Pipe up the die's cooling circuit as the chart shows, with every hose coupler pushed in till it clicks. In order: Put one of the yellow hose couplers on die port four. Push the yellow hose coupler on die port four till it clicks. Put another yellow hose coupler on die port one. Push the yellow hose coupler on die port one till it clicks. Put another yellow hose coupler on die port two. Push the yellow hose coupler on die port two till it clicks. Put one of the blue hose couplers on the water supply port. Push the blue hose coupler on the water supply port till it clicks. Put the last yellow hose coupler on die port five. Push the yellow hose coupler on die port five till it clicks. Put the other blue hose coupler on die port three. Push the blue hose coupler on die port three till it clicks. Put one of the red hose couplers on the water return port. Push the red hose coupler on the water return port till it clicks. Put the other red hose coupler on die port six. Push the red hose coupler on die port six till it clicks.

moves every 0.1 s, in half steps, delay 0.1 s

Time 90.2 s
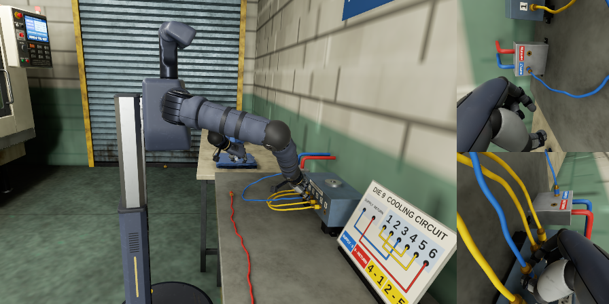C515 R597628540566575505493500600004t517533623i518560624m506544563r490542556l478541551e541541457 L522608601512571569401501517019t515477624i515429625m507456574r490459566l478460559e485556651

R507500501
R506500500
R506500500
hold
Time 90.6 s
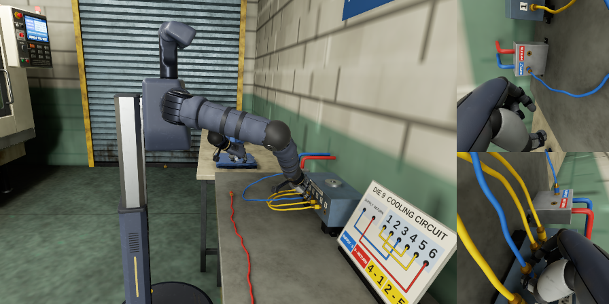C515 R599628540566575505493500600004t517533623i518560624m506544563r490542556l478541551e541542458 L522608601512571569401501517019t515477624i515429625m507456574r490459566l478460559e485556651

hold
R506500500t502522491i502480491 L498508493500498500500
R507500501t501509497i500491497 L497514486500496500500
R506500500t500499500i500501500 L495520482500494500500
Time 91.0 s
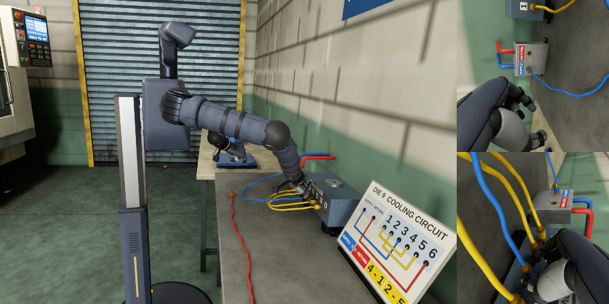C515 R599628540566575505493500600004t518533623i518560624m506544563r490542556l478541551e542542458 L522608601512571569401501516019t515477624i515429625m507456574r490459566l478460559e486557650

Rt500498500i500502500 L495524479500494500500e522516471
R503500500t500498500i501502500 L492530476500492500500e550488459
R494502497i500501500 L491532472500490500500e582450440
R474502495 L489532471501490501500e583446427
